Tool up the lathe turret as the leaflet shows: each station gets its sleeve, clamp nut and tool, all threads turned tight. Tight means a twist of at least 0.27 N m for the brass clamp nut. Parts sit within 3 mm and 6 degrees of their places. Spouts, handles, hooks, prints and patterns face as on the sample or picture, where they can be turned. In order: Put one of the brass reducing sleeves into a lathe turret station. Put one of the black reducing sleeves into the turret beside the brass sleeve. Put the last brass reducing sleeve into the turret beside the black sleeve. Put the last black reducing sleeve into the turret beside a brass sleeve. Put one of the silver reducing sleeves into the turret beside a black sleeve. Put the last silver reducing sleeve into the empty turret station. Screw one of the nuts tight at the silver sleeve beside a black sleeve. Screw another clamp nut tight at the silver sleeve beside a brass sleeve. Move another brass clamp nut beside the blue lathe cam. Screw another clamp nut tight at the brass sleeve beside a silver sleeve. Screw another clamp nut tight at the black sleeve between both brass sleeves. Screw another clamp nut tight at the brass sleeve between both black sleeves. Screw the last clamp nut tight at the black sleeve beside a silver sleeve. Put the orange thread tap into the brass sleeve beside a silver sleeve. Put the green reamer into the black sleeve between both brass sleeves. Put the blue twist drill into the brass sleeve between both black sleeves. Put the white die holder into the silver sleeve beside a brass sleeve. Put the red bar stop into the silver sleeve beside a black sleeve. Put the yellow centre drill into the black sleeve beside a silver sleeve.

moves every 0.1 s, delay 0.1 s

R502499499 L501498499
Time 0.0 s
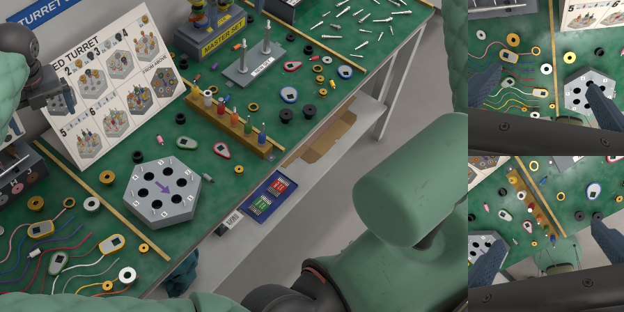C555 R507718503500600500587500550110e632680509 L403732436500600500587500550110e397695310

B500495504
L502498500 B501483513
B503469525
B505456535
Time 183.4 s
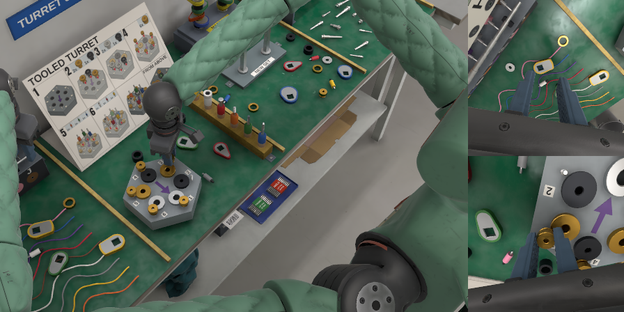C555 R466783447500600500457500410021e566674505 L391745422500600500597500477029e433698302

R501498500500556500500e492482480
R501498500500555500500
R501498500500556500500
R501498500500556500500
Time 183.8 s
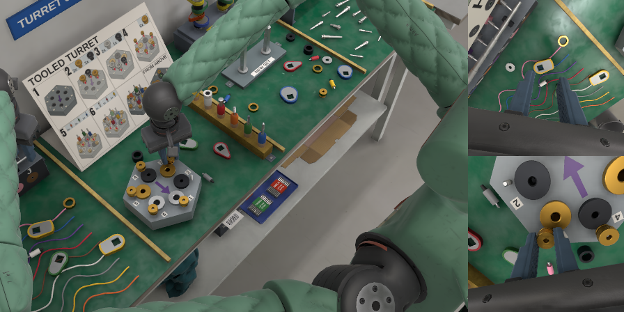C555 R466783447500600500404500472021e565664496 L391745421500600500597500477029e433698302

R501498500500556500500
R501498500500555500500e489481469
R501498500500552500500
R501498500501533500500
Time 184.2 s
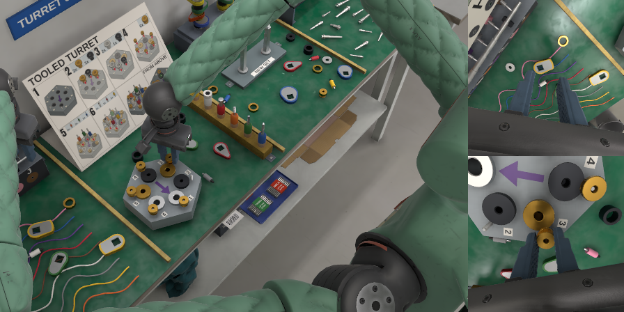C555 R466783447500600499409500542021e564656487 L391745422500600500597500477029e433698302

R501498500501512499500
hold
hold
R502498500500499500510
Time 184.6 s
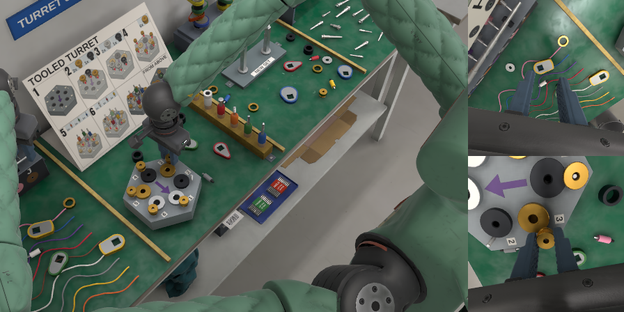C555 R466783447500600500420500560021e563652481 L391745422500600500597500477029e433698302

R502498500500499500508
hold
hold
R501499500500496500500
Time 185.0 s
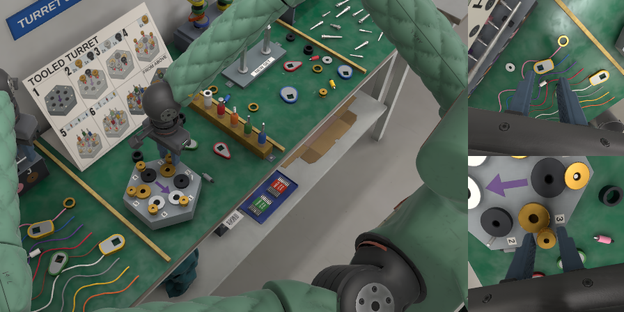C555 R466782447500600500419500559029e563652482 L391745422500600500597500477029e433698302

R501499500500477500500
R501499500500456500500
R501499500500446500500
R501498500500446501500
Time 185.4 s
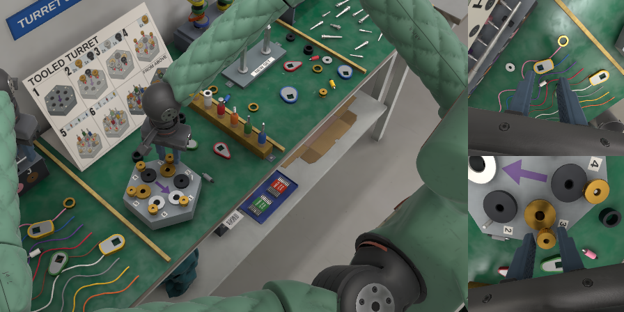C555 R466783447500600500402500519029e564656488 L391745422500600500597500477029e433698302

R501498500500444501500
R502499499500445500500
R501499500500445500500
R501499500500444500500
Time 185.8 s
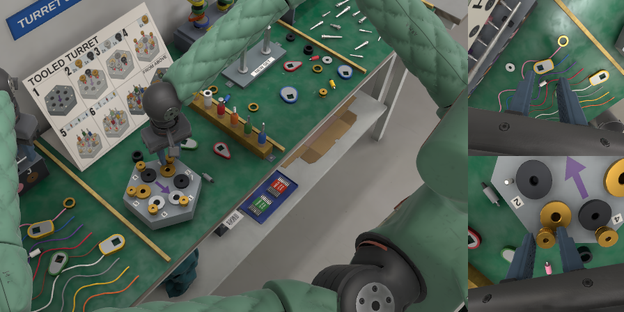C555 R466783447500600500420500440029e565667499 L391745422500600500597500477029e433698302

R501499500500445500500e497529516
R502499500500444500500
R501498500500445500500
R501499500500444500500e497528512
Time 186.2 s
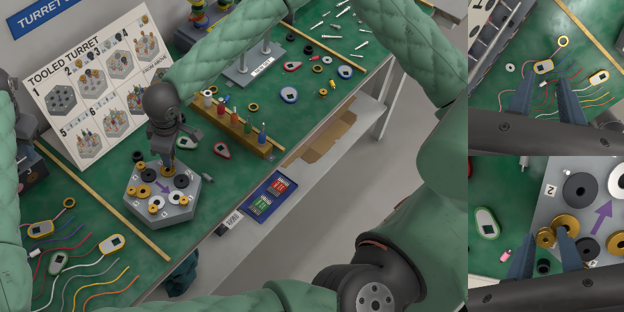C555 R466782447500600500490500401029e566678507 L391745422500600500597500477029e433698302

R501499499500444500500
R502498500500445500500e497525509
R502498500499444500500
R501498500499444500500e497523507
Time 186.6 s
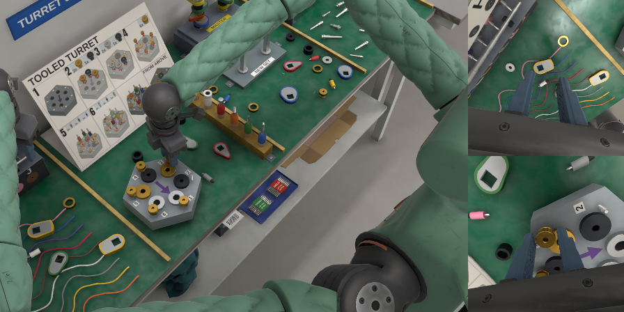C555 R466782447500600500567500426029e567687512 L391745422500600500597500477029e433698302

R501499500500444501500
R501499499500444501500
R501499499500445500500e496521504
R501498500500444500500
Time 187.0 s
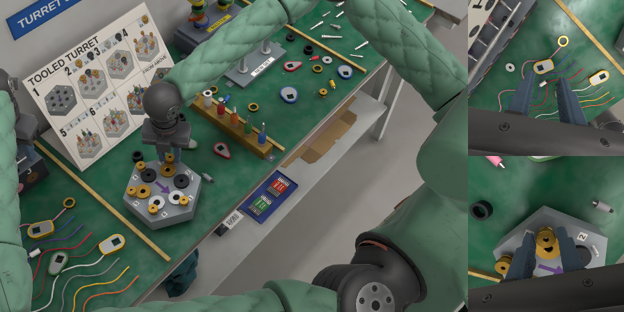C555 R466782447500600500600500509029e567696516 L391745422500600500597500477029e433698302

R501498500500444500500
R502499500500443500500e496518502
R502499500500443500500
R501498500500443501500
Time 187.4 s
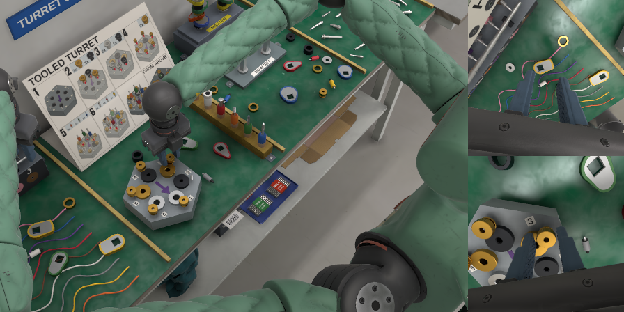C555 R466782447500600500560500580029e568702518 L391745422500600500597500477029e433698302

R501498500500444501500
R501499500500444500500e495516500
R501499500501444500500
R501499499500448500500
